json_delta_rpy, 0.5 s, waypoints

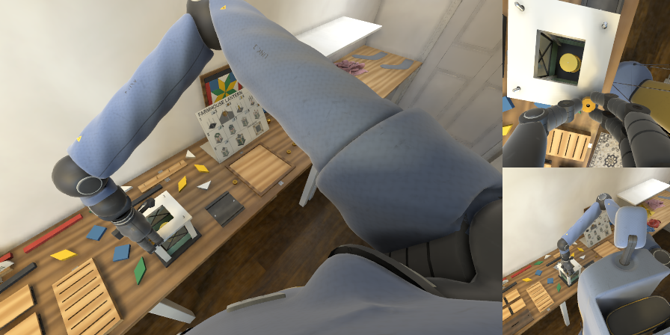R 503 174 206, 1 0 -100, -86 -51 0, 10, tips 0 -17 175, 15 16 177, -15 15 177. Base. Camera 128 -32 902, 58 -26 -77, -40 -91 0

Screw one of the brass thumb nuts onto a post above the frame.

{"arm": {"position": {"x": -0.5, "y": -0.7, "z": 0.1}, "rotation": {"roll": -0.3, "pitch": 0.2, "yaw": -22.8}, "grip": 0.00, "thumb": {"thumb_x": 0.0, "thumb_y": 27.7, "thumb_z": -13.8}, "index": {"index_x": 0.0, "index_y": -22.2, "index_z": -9.8}, "middle": {"middle_x": 0.0, "middle_y": -19.6, "middle_z": -9.3}}, "base": {"forward": 0.1, "left": 0.0, "turn_left": 0.0}}
